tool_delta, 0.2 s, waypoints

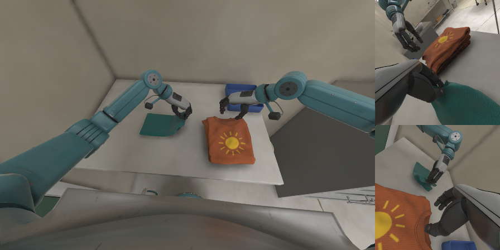R 184 420 338, -6 100 4, -87 -7 49, 50, tips 15 14 125, 21 80 126, 4 79 126. L -25 480 372, 5 100 0, -100 5 8, 2, tips 16 -41 123, 21 -58 126, 5 -57 125. Base. Head 5 56. Camera 1402, 0 83 56, 100 0 0

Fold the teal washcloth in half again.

R500500500500500500501t500500500i500500500m500499500 L501485513493500500498t502478490i499517493m500508496 E500500
